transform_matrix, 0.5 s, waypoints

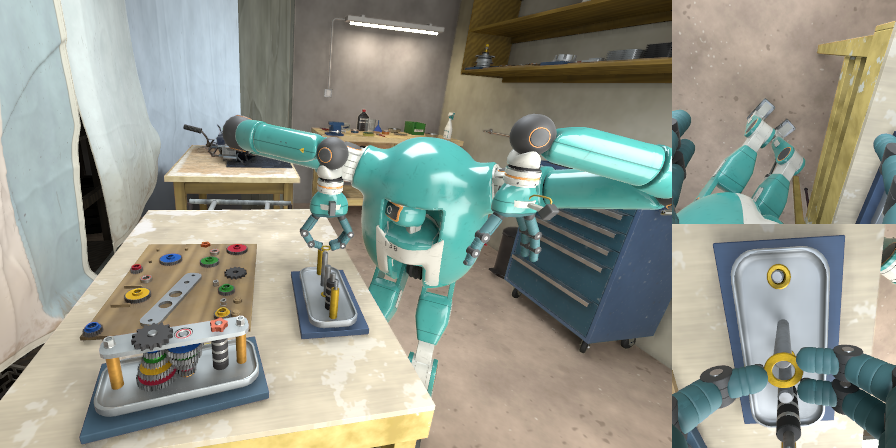R 364 -152 133, 1 0 -100, -60 80 0, 18, tips 0 -19 130, 12 16 131, -12 16 131. L 358 231 217, 0 0 -100, 69 -73 0, 126, tips 0 75 145, 12 -74 147, -12 -74 147. Base. Camera 1079 185 503, -85 -38 -36, -43 90 7
right matrix: -0.801 -0.598 0.007 0.364 -0.598 0.801 0.004 -0.152 -0.008 -0.001 -1.000 0.133; gripper: 0.018; thumb: 0.000 -0.019 0.130; index: 0.012 0.016 0.131; middle: -0.012 0.016 0.131
left matrix: 0.728 0.686 0.000 0.358 0.686 -0.728 0.005 0.231 0.003 -0.004 -1.000 0.217; gripper: 0.126; thumb: 0.000 0.075 0.145; index: 0.012 -0.074 0.147; middle: -0.012 -0.074 0.147
base: 0.000 0.000 0.000

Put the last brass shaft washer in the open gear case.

right matrix: -0.801 -0.598 0.006 0.365 -0.598 0.801 -0.021 -0.154 0.008 -0.020 -1.000 0.121; gripper: 0.003; thumb: 0.000 -0.015 0.128; index: 0.012 0.013 0.130; middle: -0.012 0.013 0.129
left matrix: 0.727 0.686 0.000 0.358 0.686 -0.727 0.005 0.231 0.003 -0.003 -1.000 0.217
